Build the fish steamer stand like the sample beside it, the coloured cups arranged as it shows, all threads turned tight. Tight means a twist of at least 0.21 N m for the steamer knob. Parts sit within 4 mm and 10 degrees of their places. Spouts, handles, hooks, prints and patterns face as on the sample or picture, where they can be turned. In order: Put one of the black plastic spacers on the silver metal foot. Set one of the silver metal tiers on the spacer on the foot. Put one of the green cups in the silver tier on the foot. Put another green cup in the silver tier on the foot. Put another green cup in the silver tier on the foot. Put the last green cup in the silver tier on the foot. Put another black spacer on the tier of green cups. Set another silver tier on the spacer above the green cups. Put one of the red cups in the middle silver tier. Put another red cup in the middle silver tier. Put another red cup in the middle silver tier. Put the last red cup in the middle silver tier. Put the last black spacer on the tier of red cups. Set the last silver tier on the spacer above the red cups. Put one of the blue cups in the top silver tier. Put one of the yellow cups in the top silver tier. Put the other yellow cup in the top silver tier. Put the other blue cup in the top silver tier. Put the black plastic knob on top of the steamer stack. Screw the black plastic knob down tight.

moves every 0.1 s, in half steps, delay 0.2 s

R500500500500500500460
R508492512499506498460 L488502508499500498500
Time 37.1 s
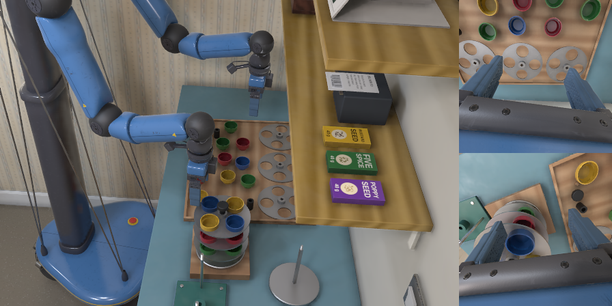C541 R492765513500600500518500598094e424730547 L535754603500600500518500598094e467715640

R521482528498516495460 L469506518498500496500
R530480548499526492500 L447514533497500493500
R536484565503532492460 L428518545495500489500
R535490574507534497463 L416520553495500489500
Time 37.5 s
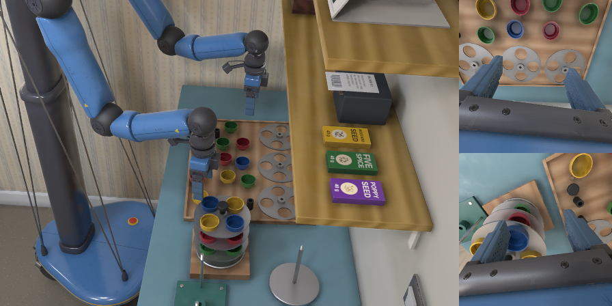C541 R496763517503600499526500596076e425730548 L530755606502600499518501598094e463718642

R534496577511534500500 L414520552493500490500
R530502576516534502500 L414522552494500492500
R528506571517534503500 L416522551497500493500
R525504565518532505500 L416522551498500495500
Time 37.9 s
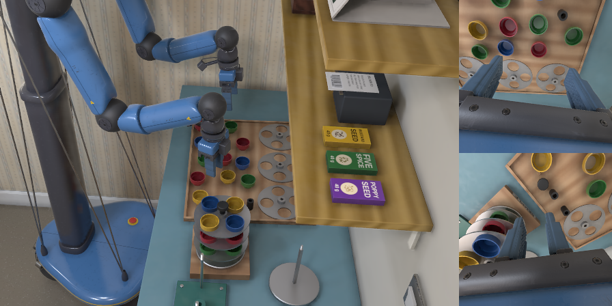C541 R503761533505600504550494586032e428730552 L512760617510599494518504598094e443731653

R522502564519532507500 L414522552498500496500
R520502563519532509500 L412520553
R519502562518530511500 L412520553
R518500560518528511500 L412522553
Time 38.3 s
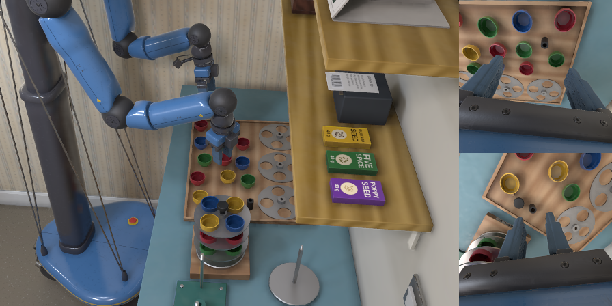C541 R509762548503599517571486570032e432728554 L493765629515599492519505598094e421736665

R519500557518528511500 L412522553502500504500
R518500555517530514500 L412522553502500505500
R518500554518530516500 L410522554505500506500
R517500552517526514500 L410522554506500508500
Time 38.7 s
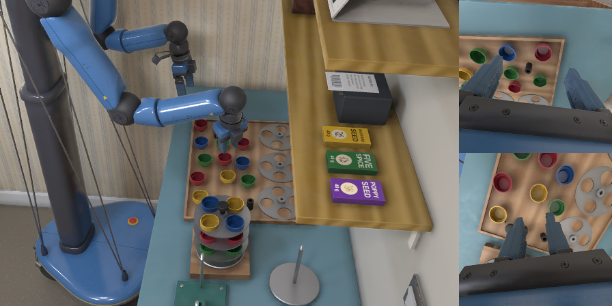C541 R512763560499596528584485553032e437726555 L476769639514599493519505598094e399735676

R514500546516522515500 L410522554505500511500
R509500531511516510500 L410522554505500511500
R504500514 L414522552505500511500
L428518544507500510500
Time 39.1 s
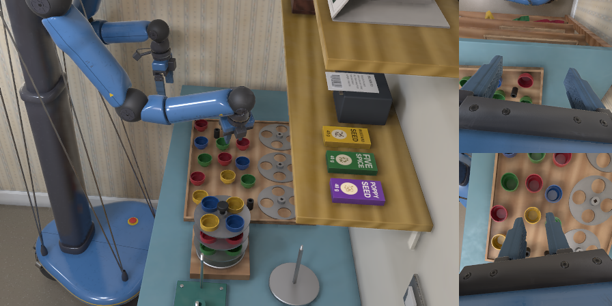C541 R516763571494591541594491533032e442723557 L456774651508600496518503598094e378728683

L448512530505500506500
L471506518502500504500
L490502507
hold
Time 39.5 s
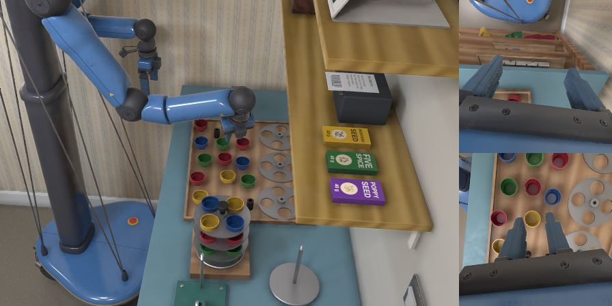C541 R516763573494590543595492530032e442723557 L439778661501600500518500598094e363719684

hold
hold
L498500501 B499499503
B498496512
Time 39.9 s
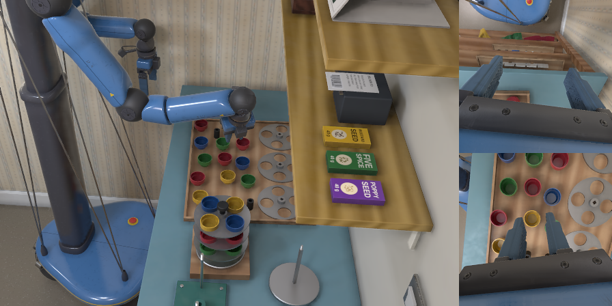C541 R517763573494590543595492530032e442723557 L439778662500600500518500598094e361718683

B496491524
B494487536
B492483546
R497498497 B491480555
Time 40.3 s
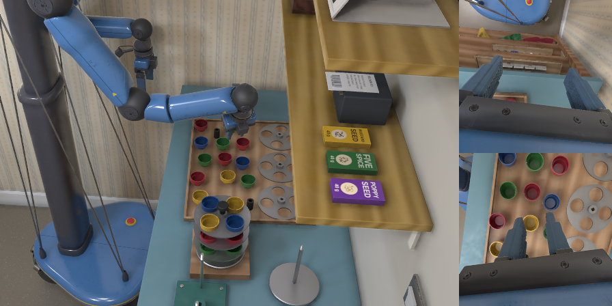C541 R517763578492590542593492535032e443723557 L435778662500600500513500599094e358718680

B490477563
B489475569
B489474573
B489473575
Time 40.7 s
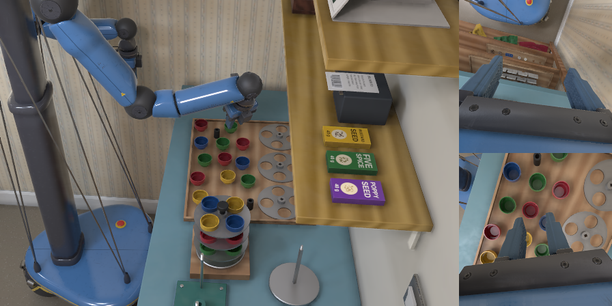C541 R517763593485590540586492551032e447723560 L421778662500600500495500600094e343718667

B489473575
B488473574
B489475570
B490477564
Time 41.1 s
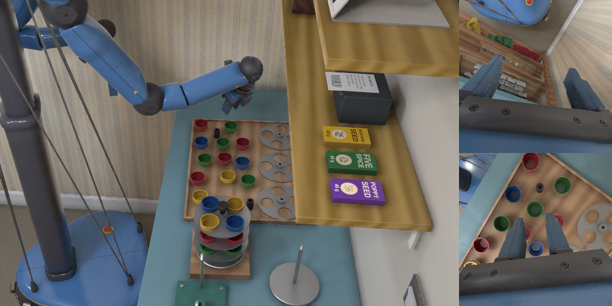C541 R513763613476590536572492569032e453723564 L403778658500600500472500596094e326718645

B491479557
B492482549
B494487538
B496491527
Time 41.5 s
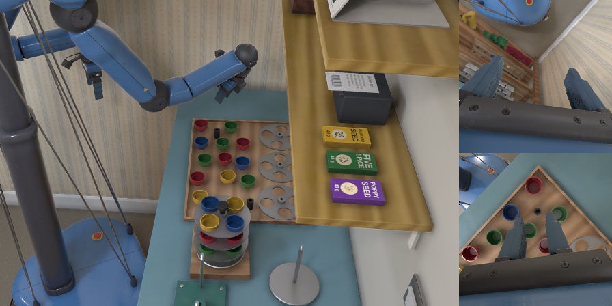C541 R506763628469590530557492582032e456723569 L390778651501600500455500589094e316718623

B497495515
hold
hold
hold
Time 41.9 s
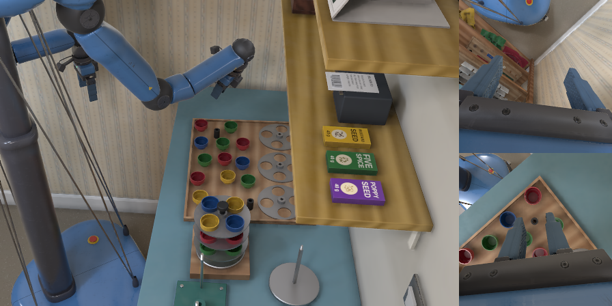C541 R503763633467590528551492586032e457723572 L385778648500600500448500586094e313718613

hold
hold
hold
R500502500 L500502500
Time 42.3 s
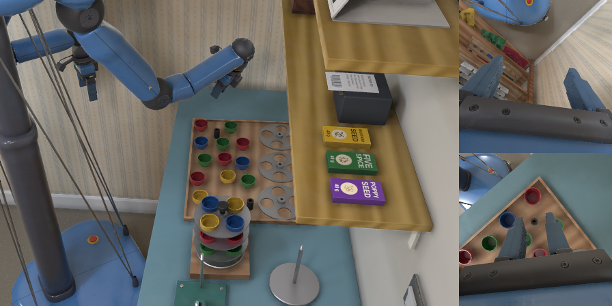C541 R503763633467590528551492586032e457723572 L385778648500600500449500586094e313718613

R500510500e500512500 L500510500e500512500
R500524500e500526500 L500524500e499526502
R500538500e500538500 L500538500e500536500
R500548500e498542499 L500548500e500540500
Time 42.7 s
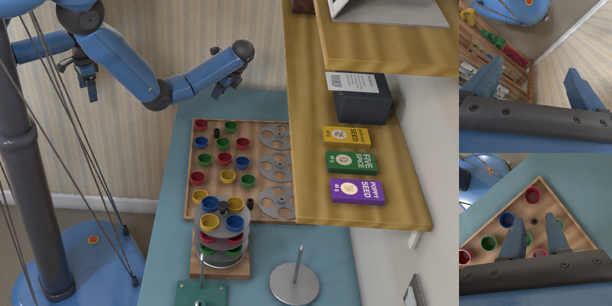C541 R503765633467590528551492586032e457724572 L385780648501600500449500586094e313719613

R500550500e498542499 L500550500e500542500
R500544500e500542500 L498544499e500540500
R500540500e500540500 L498540499e500540500
R500538500e500540500 L500538500e500540500
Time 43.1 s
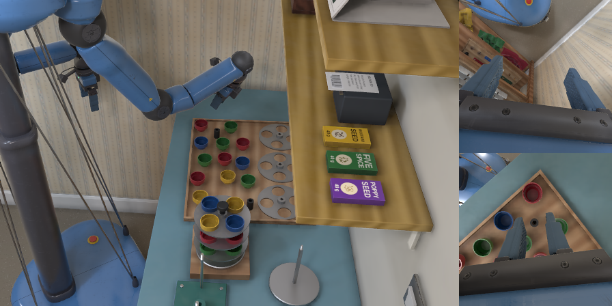C541 R503775633467590528551492586032e457733572 L385791648500600500449500586094e313728613

R500536500e500540500 L500538500e500540500
R500538500e500540500 L500538500e500540500
R500540500e500540500 L500538500e500540500
R500540500e500540500 L500540500e500540500
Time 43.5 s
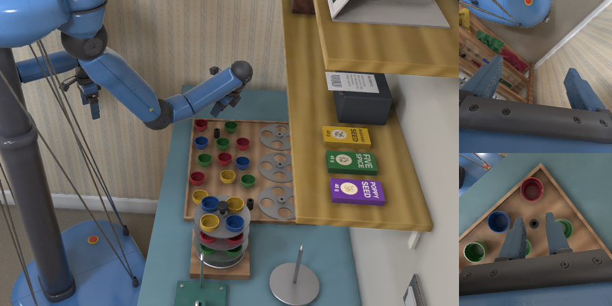C541 R503783633467590528551492586032e457742572 L385798648500600500448500586094e313737613

R500534500e500540500 L500534500e500540500
R498522499e502536501 L500522500e500536500
hold
R500500500
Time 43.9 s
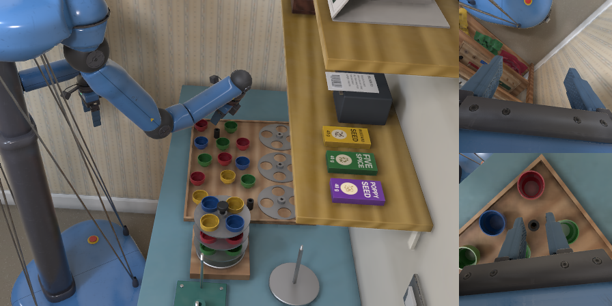C541 R503792633467590528551492586032e457751572 L385807648501600500449500586094e313745613

hold
hold
hold
R501508498499512504500
R499514497500522508500
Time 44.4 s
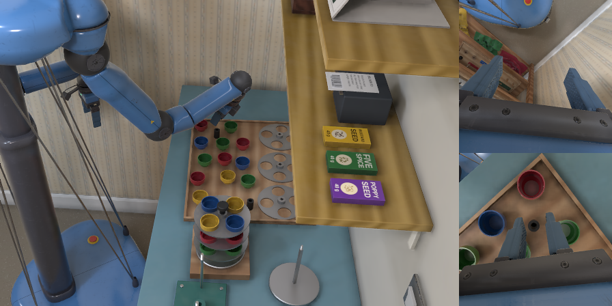C541 R503792633467590528551492586032e457753572 L385808648500600500449500586094e313748613

R499518497499528510500
R501520496498530512500
R501528496499526510500
R499536497500520508500
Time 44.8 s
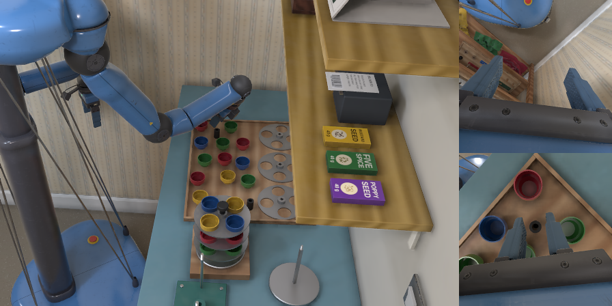C541 R503795633467589532563495577032e456754570 L385808648500600500449500586094e313748613

R498536499501510504500
R500530500
R500518500500500500500
hold
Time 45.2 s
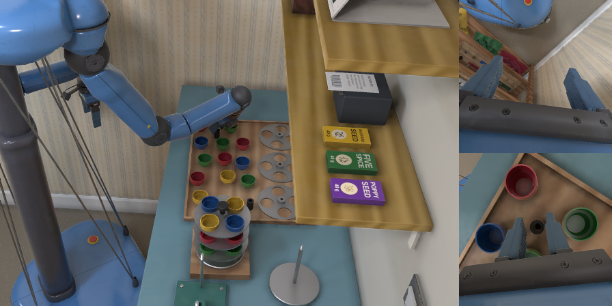C541 R502802632466587537574500567032e455755568 L385808648500600500449500586094e313748613

hold
R500498500500500500482
hold
hold
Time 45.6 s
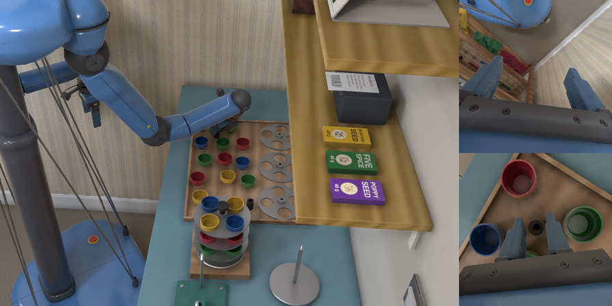C541 R503805632466587537574500567032e455755568 L385808648500600500449500586094e313748613

hold
hold
hold
R500496500
R500476500
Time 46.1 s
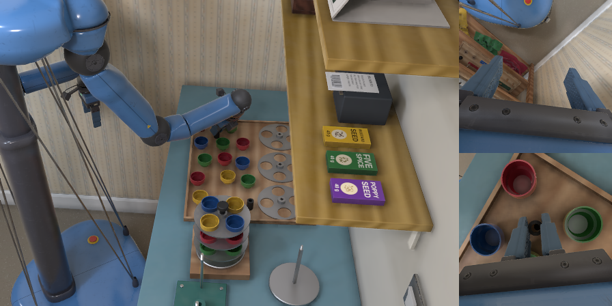C541 R503804632466587537574500567020e455755568 L385808648500600500449500586094e313748613

R504454495500502500500
R525448468496512499500
R546452441490522499500
R559462424488528498500
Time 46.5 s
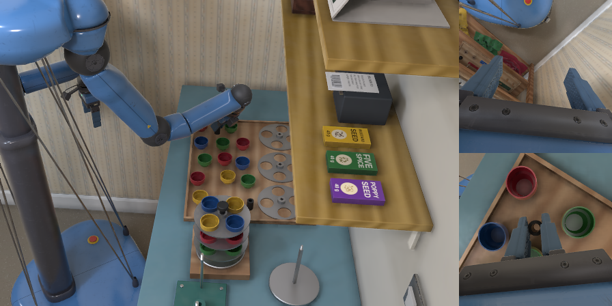C541 R504798631467587537575500566020e455755568 L385808648500600500448500586094e313748613

R565472418488530498500
R566476416488532498500
R566476416489532496500
R564476415491532495500
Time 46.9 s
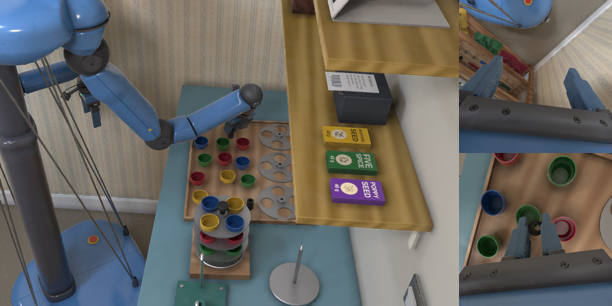C541 R515791616475590536586504550020e459755563 L385808648500600500449500586094e313748613

R564476415491534495500
R564476415492534498500
R564476415492534498500
R561476412493534496500
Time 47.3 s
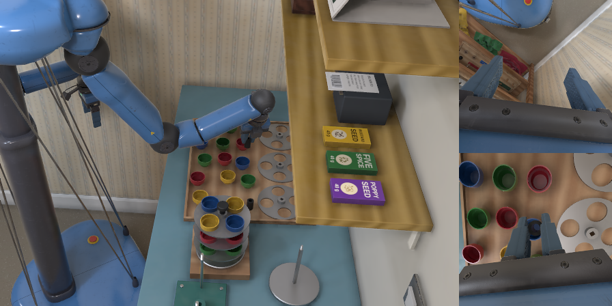C541 R531785595488593534597504523020e464753557 L385808648500600500448500586094e313748613

R555476410495534496500
R551474409497534495500
R548474406497534495500
R543474402497536495500
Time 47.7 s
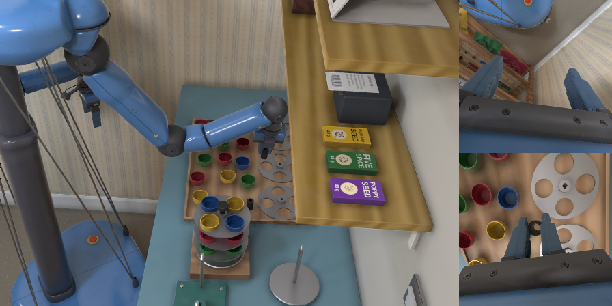C541 R545779575499595532600503497020e470750550 L385808648500600500449500586094e313748613

R539474401497536495500
R533474401499534496500
R529474400502534494500
R525474399502536494500
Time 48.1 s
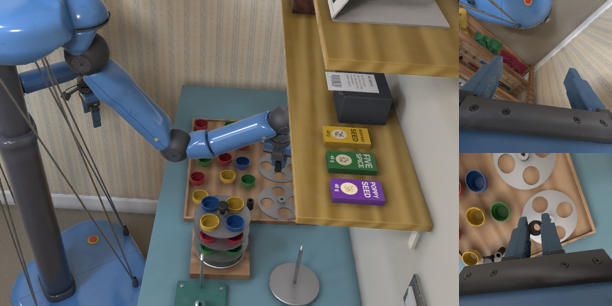C541 R554774554511595530595499470020e474748542 L385808648500600500449500586094e313748613

R519474397502536494500
R516474396504534495500
R514474395506534494500
R514474395506534494500
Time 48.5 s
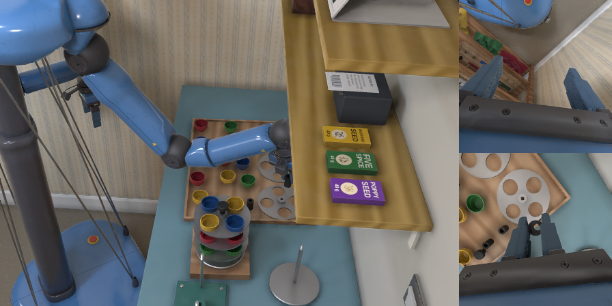C541 R559768531522594528584496445020e475745533 L385808648500600500449500586094e313748613

R511474397506532494500
R511474397506532494500
R512474395508532494500
R510480394508530494500
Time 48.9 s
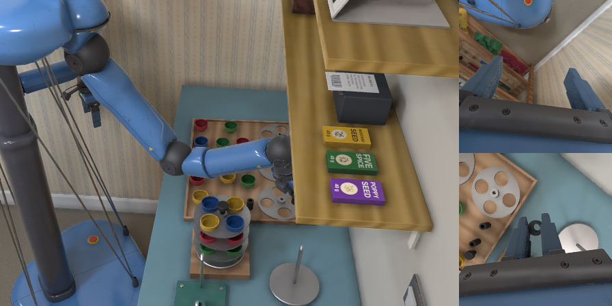C541 R562762507533591526567496426020e476742522 L385808648500600500449500586094e313748613

R504488394508526494500
R499498397506520495500
R494506404503512497500
R492512426503506497500
